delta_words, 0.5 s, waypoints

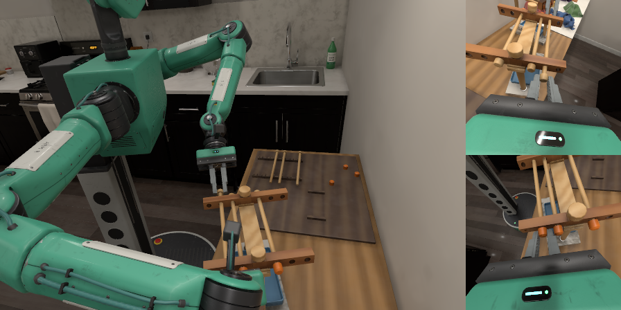R -45 473 339, -8 71 70, 99 1 10, 17. L -71 470 616, 8 54 -83, -100 0 -9, 17. Base. Camera 1504, -4 51 86, 100 8 0

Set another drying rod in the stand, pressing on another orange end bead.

R right 0 close 17 L right 2 down 1 near 16 close 17 B500500500
